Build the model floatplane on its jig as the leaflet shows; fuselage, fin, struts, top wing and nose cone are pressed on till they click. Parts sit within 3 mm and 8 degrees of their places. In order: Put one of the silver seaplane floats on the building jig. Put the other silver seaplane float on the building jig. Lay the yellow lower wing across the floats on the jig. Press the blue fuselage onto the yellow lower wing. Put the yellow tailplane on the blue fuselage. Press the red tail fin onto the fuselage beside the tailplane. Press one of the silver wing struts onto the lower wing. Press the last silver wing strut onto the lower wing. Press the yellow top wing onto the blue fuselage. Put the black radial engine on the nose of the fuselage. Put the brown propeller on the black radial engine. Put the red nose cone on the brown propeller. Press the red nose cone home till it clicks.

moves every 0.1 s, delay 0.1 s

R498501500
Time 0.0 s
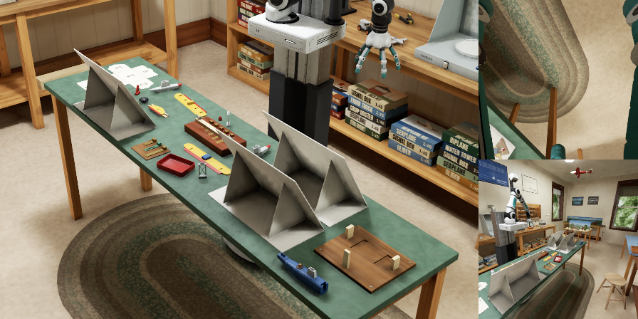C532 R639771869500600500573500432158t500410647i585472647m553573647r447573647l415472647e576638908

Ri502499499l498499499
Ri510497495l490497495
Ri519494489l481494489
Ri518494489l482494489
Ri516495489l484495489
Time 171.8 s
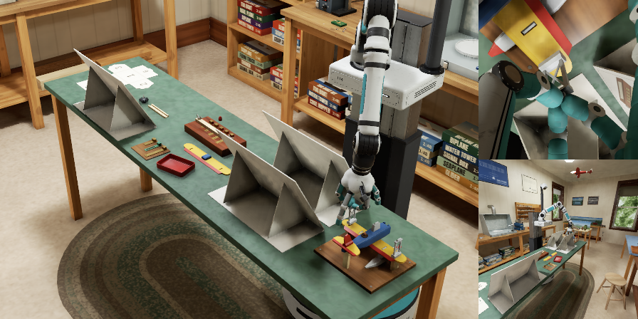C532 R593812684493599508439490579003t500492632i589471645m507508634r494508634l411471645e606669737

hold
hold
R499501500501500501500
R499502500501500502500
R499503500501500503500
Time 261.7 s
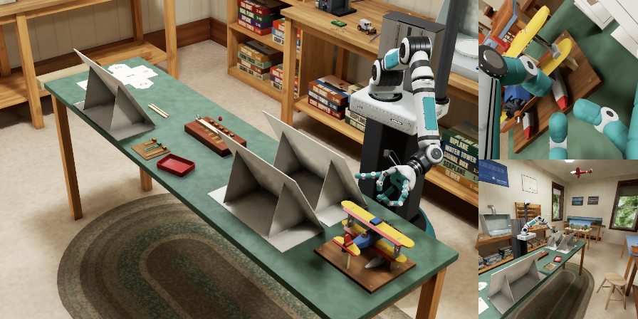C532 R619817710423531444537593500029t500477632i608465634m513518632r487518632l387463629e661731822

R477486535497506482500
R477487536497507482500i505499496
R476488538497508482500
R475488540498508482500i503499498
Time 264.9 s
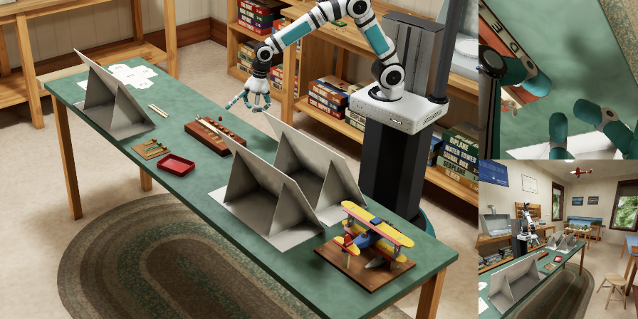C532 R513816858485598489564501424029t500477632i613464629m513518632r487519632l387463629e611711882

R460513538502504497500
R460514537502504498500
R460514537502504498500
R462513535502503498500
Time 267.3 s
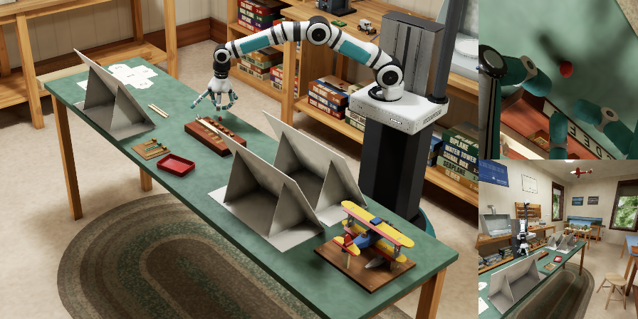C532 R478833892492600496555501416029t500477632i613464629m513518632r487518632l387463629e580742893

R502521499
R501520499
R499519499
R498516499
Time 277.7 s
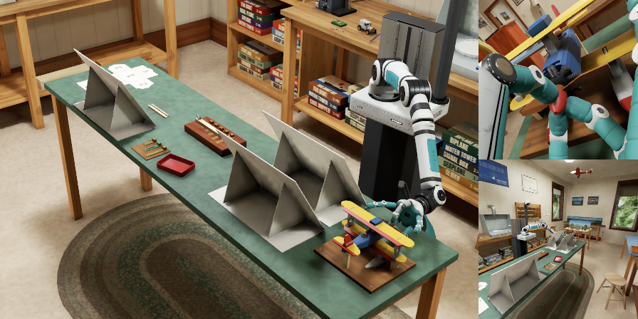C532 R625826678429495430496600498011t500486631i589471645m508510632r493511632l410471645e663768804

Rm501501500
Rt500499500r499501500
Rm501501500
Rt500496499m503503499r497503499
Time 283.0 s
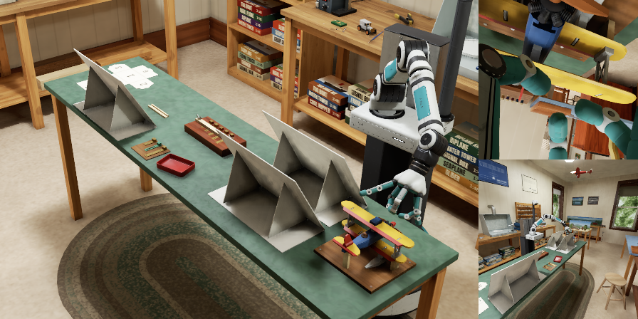C532 R623806666453578458520463409031t500476632i612464630m514519632r487518632l390464632e651724788

hold
hold
hold
hold
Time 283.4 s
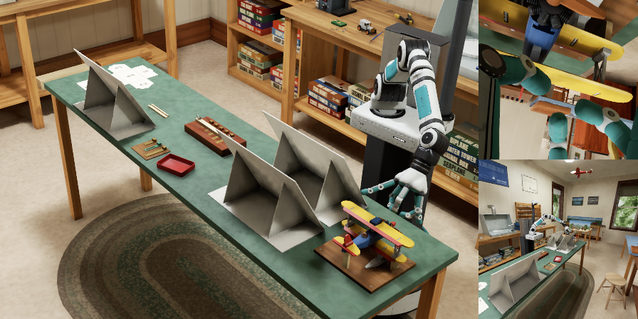C532 R624806667453577458521463409031t500476632i612464630m514519632r487518632l390464632e651725788

R498501500500501499500
R497500501499504497500
R496499502498507494500
R496498502498510490500
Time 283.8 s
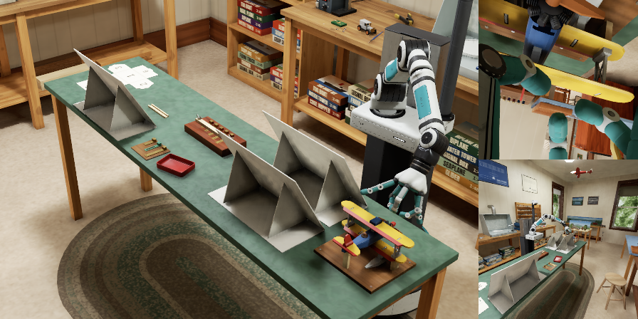C532 R623806667453578458518462409031t500476632i612464630m514519632r487518632l390464632e651725788

R495497503498513488500
R494498504498514488500
R495497504498515489500
R495497503498515489500
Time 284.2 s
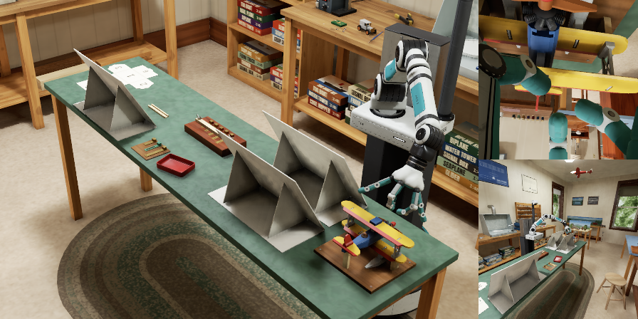C532 R622804669459584464495458409031t500476632i612464630m514519632r487518632l390464632e649725788

R496497502499516489500
R495498503499516489500
R495497504499516489500
R495496505499516489500
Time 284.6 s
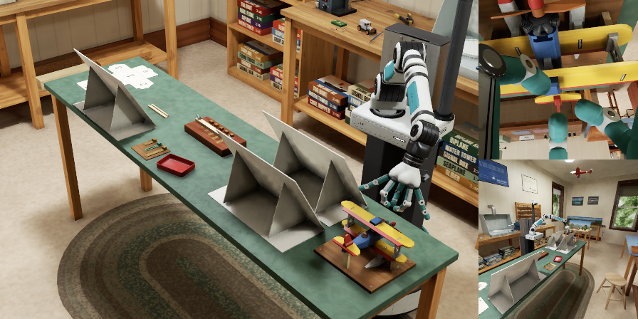C532 R621803671466589471467459415031t500476632i612464630m514519632r487518632l390464632e647726787

R495497504500516490500
R496498502501516491500
R497499500501516491500
R497500500500515492500
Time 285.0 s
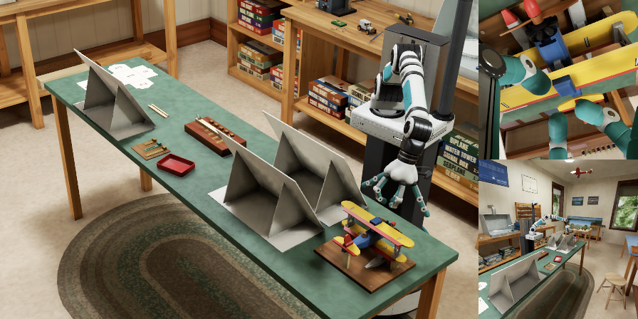C532 R620801673473594478441466427031t500476632i612464630m514519632r487518632l390464632e645728785

R497502499500513493500
R497508498501508495500
R496514497501504498500
R496510498500502499500
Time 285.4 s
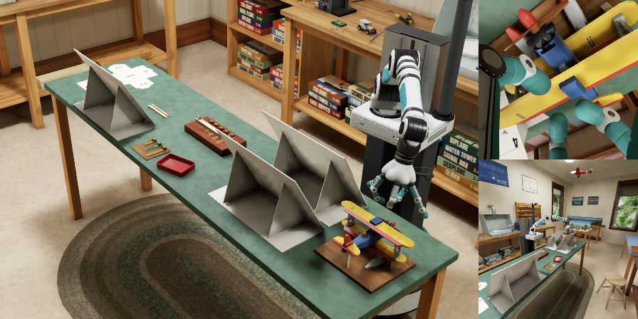C532 R619802673479596483426473439031t500476632i612464630m514519632r487518632l390464632e643732782

hold
R498501499500500500500
hold
hold
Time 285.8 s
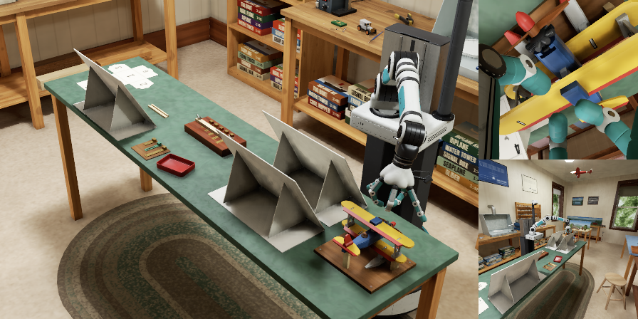C532 R618804672479596484424474440031t500476632i612464630m514519632r487518632l390464632e642733781

hold
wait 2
R498502498
hold
hold
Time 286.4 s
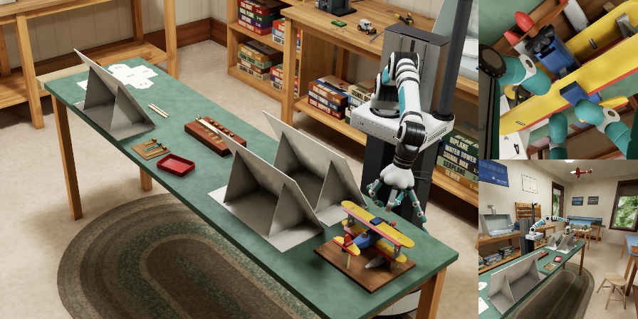C532 R618805672479596484424474440031t500476632i612464630m514519632r487518632l390464632e642734781

hold
Rt500498502m501502502r499502502
Rt500486511m508511510r492512510
Rt500463517m522531517r477532517
Rt500449513m533546513r466546513
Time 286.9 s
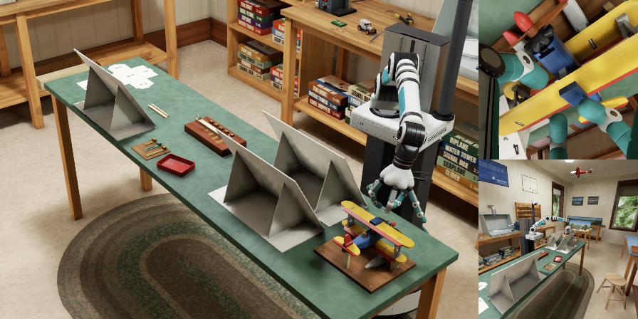C532 R618805672479596484424474440047t500468640i612464630m518525639r482525639l390464632e642734781

Rt500454503m530542503r469542503
Rt500468497m519526497r481526497
hold
hold
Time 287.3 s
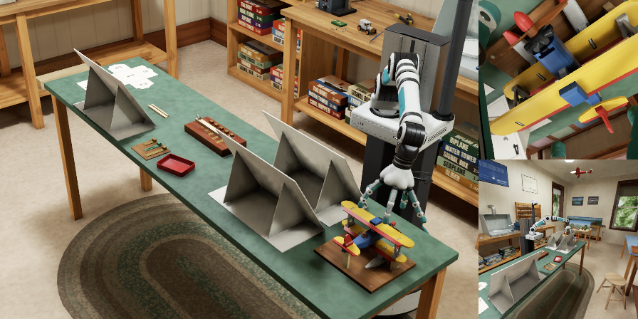C532 R618805672479596484424474440158t500413648i612464630m551570648r449571647l390464632e642734781

hold
R496509498
R494518497499500500500
R493522496
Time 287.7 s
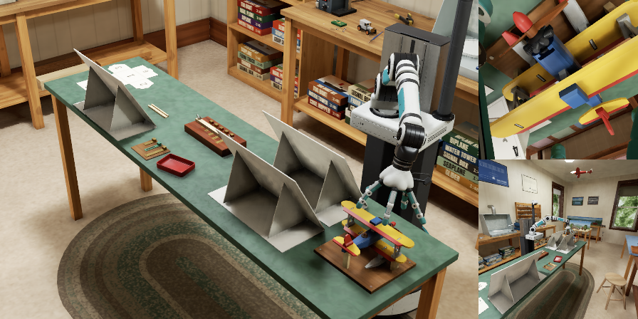C532 R618807672479596484424474440158t500409647i612464630m553572647r447572647l390464632e642734780

R494521496
R494521496
R495519497
R496516497
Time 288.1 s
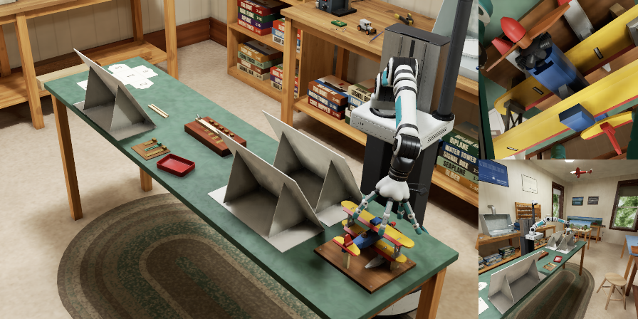C532 R616816670479596483424473440158t500409647i612464630m553572647r447573647l390464632e641737778

R497511497
R497506498
hold
hold
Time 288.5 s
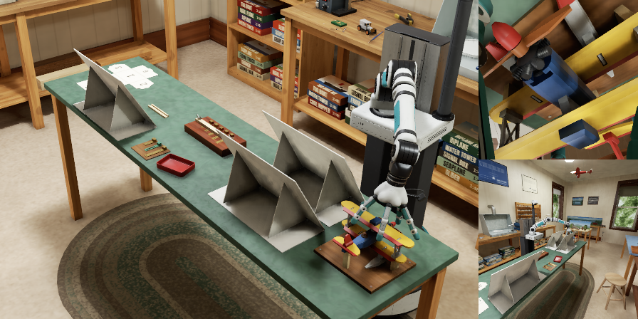C532 R615819670479596483424473440158t500409647i612464630m553572647r447573647l390464632e641739777

hold
Rt500504500i501500499m498498500r502497500l497499497
Rt500508500m496495500r504495500
Rt500510500m495493500r505493500
Rt500510499m494492499r506492499
Rt500503502m499499501r501498501l499499498
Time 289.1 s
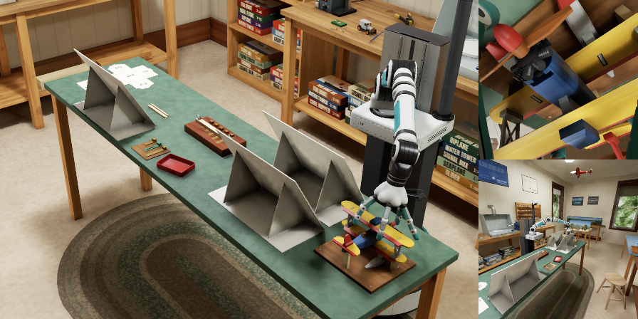C532 R615819670479596483424473440150t500416646i611464631m548567647r452567647l389464631e641739777

Rt500512504i499500501m495493503r505493503l501500501
Rt500522505i496501503m490485505r510486505l504501503
Rt500525504i494502505m488482504r512483504l505502504
Rt500527502i493502505m488481502r512481502l506502505
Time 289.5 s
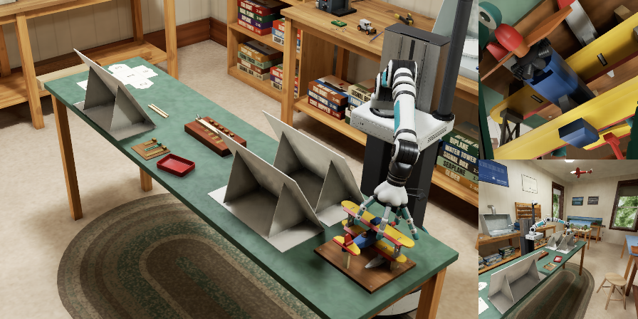C532 R615819670479596483424473440144t500418648i608465634m546564648r455564648l393465634e641739777

Rt500528501i494502505m490483501r510483501l506502505
Ri494502504r509484501l506502504
Rt500529502i494502504m494486502r506486502l503501502
Rt500529502m494485502l502501501
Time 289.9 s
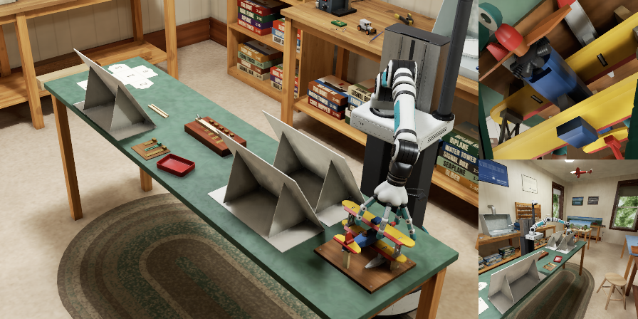C532 R615819670480596483424473440138t500418647i600467639m543561648r457561648l400468640e641739777

Ri495502503m495485502r506485502l504501502
Ri495502503m495484502r506484502
Rr505484502l505502503
Ri497501502m495483502l505502503
Ri497501501r505483502
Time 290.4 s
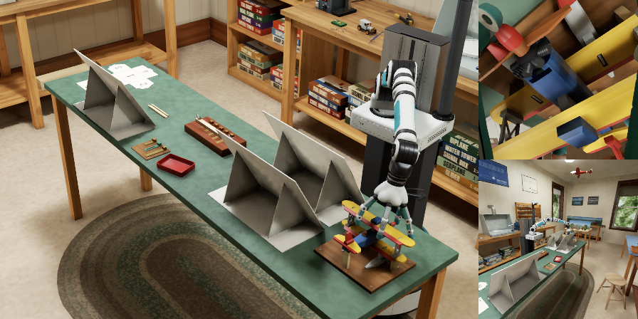C532 R615819670480596483424474440139t500418647i594470643m544561648r456561648l404469642e641739777

Rt500528502i498500501m496483502
Rt500529502i499500500r504483502
Ri498501501m496483502l501500500
hold
Rt500529502m497483502r503483501l501500500
Rl502501501
Ri499500500
Rt500528502
Rm497482501r502483501l501500500
hold
Rt500529502m498482501
Rm498483502r502483502
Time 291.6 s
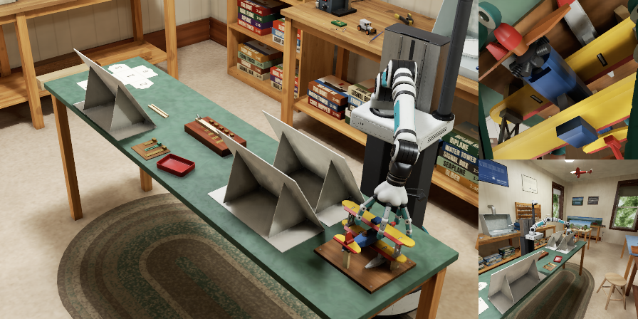C532 R615819670480596483424473440139t500418647i589471645m545560648r455560648l411471645e640739777

Rr501483502
Rm498483502
Rm498482501r501483501
Rm499482501
Rr501482501
Rt500529502
hold
Rr500483501
Rm500482501
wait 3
Rr500483501
Rm500482501r499483501
hold
hold
Rm501482501
hold
Rr499483501
hold
Rr498483501
Rt500530503
hold
hold
Rt500532503
Rt500532502m501483501
Rt500531502
hold
Rm502482501r498483501
hold
Rt500525503m499487501r501488501
Rt500509502m500495501r499495501
R499502500t500499500m500500501r499500500
R499501500m501500500r499500500
R500500500m501500500r499500500
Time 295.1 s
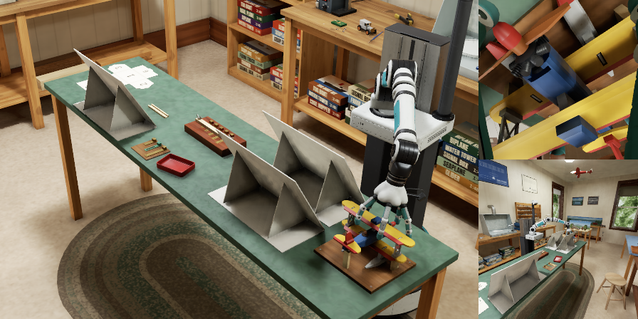C532 R615819670479596483424473440142t500415647i589471645m546561648r455561648l411471645e641739777

R501495501t500500501r499500500
R503489502t500499500m502501500r497501500
R506480505t500495500i507498497m506506500r494507500l493498497
R511474509i513496492m508511499r492511499l485495491
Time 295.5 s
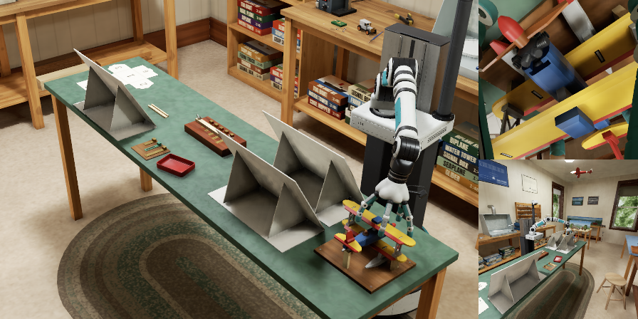C532 R616816671479596483424473440146t500414647i589471645m547563648r453563648l411471645e641738778

R516470514t500497500i516495490r494510498l484495491
R520469516i513496491m501504499r499504499l486495490
R520471517i510497493l490497492
R518476516i508497494
